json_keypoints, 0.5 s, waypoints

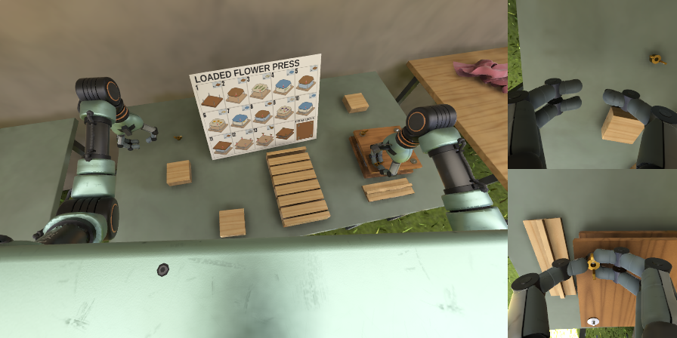R 427 -436 61, 0 0 -100, 99 13 0, 5, tips 0 -13 129, 12 9 130, -12 9 131. L 533 376 73, 0 0 -100, 35 -94 0, 24, tips 0 21 130, 12 -20 131, -12 -20 131. Base. Camera 116 -2 683, 45 -1 -89, -3 -100 0
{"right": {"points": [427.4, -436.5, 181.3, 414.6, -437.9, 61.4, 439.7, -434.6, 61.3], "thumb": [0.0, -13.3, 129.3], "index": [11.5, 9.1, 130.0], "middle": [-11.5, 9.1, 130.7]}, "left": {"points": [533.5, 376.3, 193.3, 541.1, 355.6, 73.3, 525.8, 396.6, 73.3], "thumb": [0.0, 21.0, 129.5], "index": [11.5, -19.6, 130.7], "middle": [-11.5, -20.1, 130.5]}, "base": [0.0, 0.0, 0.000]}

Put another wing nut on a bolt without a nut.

{"right": {"points": [427.6, -435.3, 181.2, 421.8, -426.6, 61.2, 432.8, -443.3, 61.1], "thumb": [0.0, -8.8, 126.8], "index": [11.5, 6.1, 129.0], "middle": [-11.5, 4.7, 128.2]}, "left": {"points": [533.8, 376.1, 193.1, 541.2, 355.6, 73.1, 526.0, 396.5, 73.1], "thumb": [0.0, 21.2, 129.6], "index": [11.5, -19.7, 130.8], "middle": [-11.5, -19.5, 130.7]}, "base": [0.1, -0.1, 0.000]}
